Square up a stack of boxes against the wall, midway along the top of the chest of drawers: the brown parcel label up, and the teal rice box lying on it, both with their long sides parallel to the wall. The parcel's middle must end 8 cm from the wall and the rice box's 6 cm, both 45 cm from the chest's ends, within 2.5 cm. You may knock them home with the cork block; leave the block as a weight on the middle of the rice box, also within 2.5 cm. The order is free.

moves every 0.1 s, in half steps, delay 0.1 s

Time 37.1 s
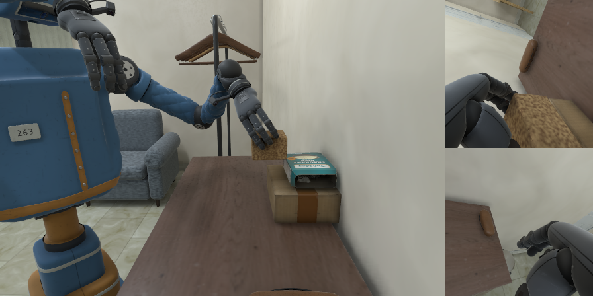C517 R442505388500600500565500424096t517487622i529606624m506607625r482607621e368471355 L528544431555583494510501600086t516510622i528408626m506409625r484414622e481544514

L574500496i502512501r498500500
L572504494i502512501r498500500
L568506493i502512501r498501500
L558510494i502512501r498501500
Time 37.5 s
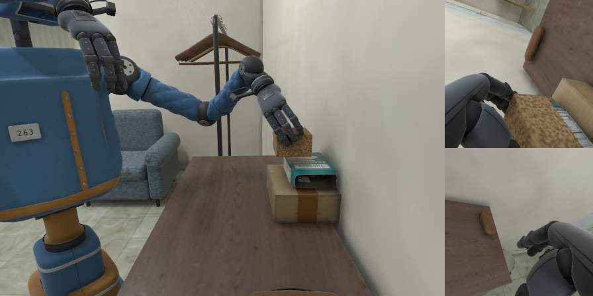C517 R443506388500600500565500424096t517487622i529606624m506607625r482607621e368471355 L545545430555584494510501600086t516510622i528408626m506409625r484414621e484541507

L536516497i502512501r498501500
L514522500i502512501r498501500
L502518502i502512501r498501500
L496512501i502512501r498501500
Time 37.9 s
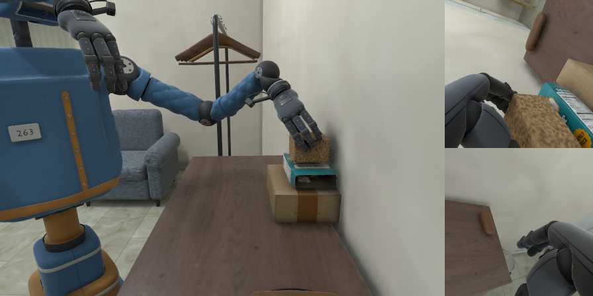C517 R443506388500600500565500424096t517487622i529606624m506607625r482607621e368471355 L553549429555583494510501600086t516510622i528408626m506409625r484414621e485541505

Li502512501r498501501
Li502512501r498501501
Li502512501r498501500
Li502512501r498500500
